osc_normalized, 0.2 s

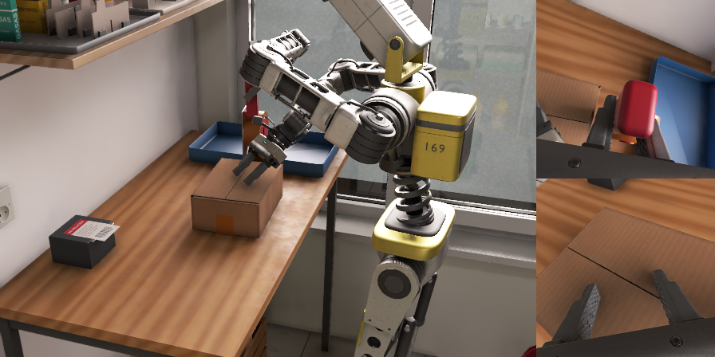R 445 48 119, 47 63 -61, 80 -60 0, 60. L 498 -103 301, 66 1 -76, 19 -97 15, 22. Base. Camera -324 1487 873, 39 -82 -42, -90 -43 0

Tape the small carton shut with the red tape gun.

[0.000, 0.000, 0.000, 0.000, 0.000, 0.000, -0.09, -0.012, 0.070, -0.016, 0.004, -0.001, -0.001, 1.00, 0.000, 0.000, 0.000]
